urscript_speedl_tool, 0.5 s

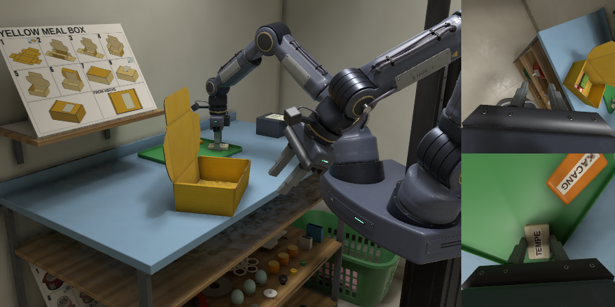R -45 507 1653, 0 100 0, 9 0 100, 45. L 100 330 847, -52 82 23, -28 -42 86, 40. Base. Camera 1346, 0 31 95, 100 -1 0

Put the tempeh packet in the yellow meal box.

speedl(in_tool([0.001, 0.000, -0.039, 0.00, -0.01, 0.00]), a=5) # right
rq_move(161) # right
speedl(in_tool([0.000, 0.000, 0.000, 0.00, 0.00, 0.00]), a=5) # left
rq_move(163) # left
set_base([0.000, 0.000, 0.000])
